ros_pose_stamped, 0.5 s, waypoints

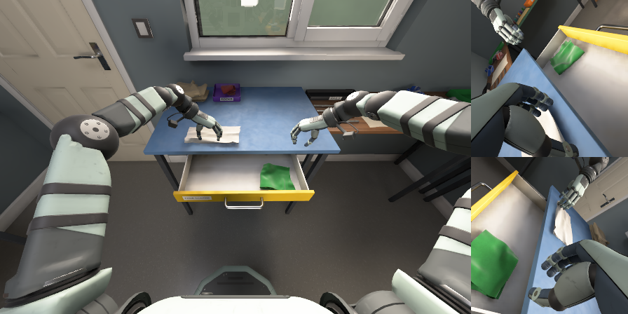R 562 -246 918, 1 5 -100, 34 94 5, 28, tips 13 19 105, 18 60 105, 3 59 106, -11 60 102. L 615 107 894, 1 0 -100, 1 100 0, 62, tips 12 -2 105, 18 -76 105, 4 -77 105, -11 -77 102. Base. Head 0 49. Camera 132 -1 1327, 66 0 -75, 0 -100 0
right_pose: {position: {x: 0.5622, y: -0.2462, z: 0.9181}, orientation: {x: -0.175, y: -0.984, z: -0.025, w: 0.001}}
right_gripper: {position: 0.0280}
right_thumb: {thumb_x: 0.0128, thumb_y: 0.0190, thumb_z: 0.1048}
right_index: {index_x: 0.0179, index_y: 0.0599, index_z: 0.1052}
right_middle: {middle_x: 0.0035, middle_y: 0.0594, middle_z: 0.1056}
right_ring: {ring_x: -0.0106, ring_y: 0.0601, ring_z: 0.1020}
left_pose: {position: {x: 0.6150, y: 0.1072, z: 0.8938}, orientation: {x: 0.003, y: 1.000, z: 0.001, w: 0.003}}
left_gripper: {position: 0.0620}
left_thumb: {thumb_x: 0.0120, thumb_y: -0.0020, thumb_z: 0.1047}
left_index: {index_x: 0.0178, index_y: -0.0763, index_z: 0.1054}
left_middle: {middle_x: 0.0037, middle_y: -0.0768, middle_z: 0.1050}
left_ring: {ring_x: -0.0108, ring_y: -0.0773, ring_z: 0.1022}
base: {forward: 0.0000, left: 0.0000, turn_left: 0.000}
head: {pan: 0.001, tilt: 0.849}

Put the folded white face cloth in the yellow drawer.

right_pose: {position: {x: 0.5617, y: -0.2462, z: 0.9185}, orientation: {x: -0.175, y: -0.984, z: -0.025, w: 0.000}}
right_thumb: {thumb_x: 0.0126, thumb_y: 0.0186, thumb_z: 0.1048}
right_index: {index_x: 0.0179, index_y: 0.0597, index_z: 0.1054}
right_middle: {middle_x: 0.0035, middle_y: 0.0596, middle_z: 0.1056}
right_ring: {ring_x: -0.0107, ring_y: 0.0601, ring_z: 0.1020}
left_pose: {position: {x: 0.6150, y: 0.1074, z: 0.8946}, orientation: {x: 0.002, y: 1.000, z: 0.001, w: 0.004}}
left_gripper: {position: 0.0621}
left_thumb: {thumb_x: 0.0121, thumb_y: -0.0020, thumb_z: 0.1047}
left_index: {index_x: 0.0177, index_y: -0.0770, index_z: 0.1053}
left_middle: {middle_x: 0.0038, middle_y: -0.0770, middle_z: 0.1050}
left_ring: {ring_x: -0.0107, ring_y: -0.0776, ring_z: 0.1021}
base: {forward: 0.0903, left: 0.0000, turn_left: 0.000}
